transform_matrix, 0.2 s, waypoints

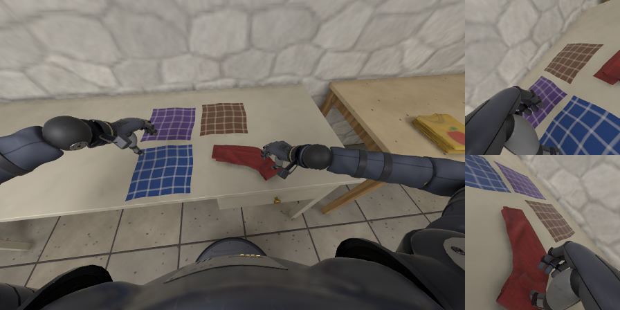R 449 -187 858, 12 6 -99, 87 48 13, 37, tips 15 21 124, 21 73 125, 4 73 125, -12 72 122, -28 75 110. L 496 262 972, 13 -5 -99, -93 34 -14, 69, tips 15 -4 124, 21 -89 125, 4 -89 125, -12 -89 122, -27 -90 109. Base. Head -5 55. Camera 122 -7 1394, 57 -5 -82, -9 -100 0
right matrix: -0.482 0.869 0.118 0.449 0.876 0.477 0.064 -0.187 -0.001 0.134 -0.991 0.858; gripper: 0.037; thumb: 0.015 0.021 0.124; index: 0.021 0.073 0.125; middle: 0.004 0.073 0.125; ring: -0.012 0.072 0.122; little: -0.028 0.075 0.110
left matrix: -0.340 -0.931 0.135 0.496 -0.941 0.336 -0.049 0.262 0.000 -0.143 -0.990 0.972; gripper: 0.069; thumb: 0.015 -0.004 0.124; index: 0.021 -0.089 0.125; middle: 0.004 -0.089 0.125; ring: -0.012 -0.089 0.122; little: -0.027 -0.090 0.109
base: 0.000 0.000 0.000
head: -0.088 0.959

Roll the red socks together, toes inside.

right matrix: -0.482 0.876 0.030 0.458 0.876 0.481 0.014 -0.184 -0.002 0.033 -0.999 0.852; gripper: 0.024; thumb: 0.015 0.029 0.125; index: 0.021 0.067 0.126; middle: 0.004 0.066 0.126; ring: -0.012 0.064 0.122; little: -0.028 0.067 0.110
left matrix: -0.340 -0.931 0.134 0.497 -0.941 0.336 -0.049 0.262 0.000 -0.143 -0.990 0.972; gripper: 0.070; index: 0.021 -0.088 0.125; little: -0.028 -0.090 0.109
base: 0.000 0.000 0.001
head: -0.082 0.959
